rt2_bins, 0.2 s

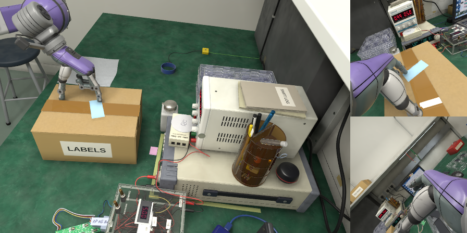R 483 -86 1054, -3 100 -7, 99 4 12, 96, tips 15 -12 123, 21 106 124, 4 106 125, -13 107 122. L 369 407 894, 18 -16 -97, -62 -79 2, 60, tips 15 4 124, 15 -98 125, 7 -44 75, -10 -40 66. Camera 966 211 1385, -53 51 -68, 63 77 8

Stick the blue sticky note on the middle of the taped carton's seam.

0 128 128 128 128 128 128 0 128 128 128 128 128 128 128 128 128 128 128 128 128 128 135 128 128 128 96 128 128 128 128 128 128 128 128 128 128 128 128
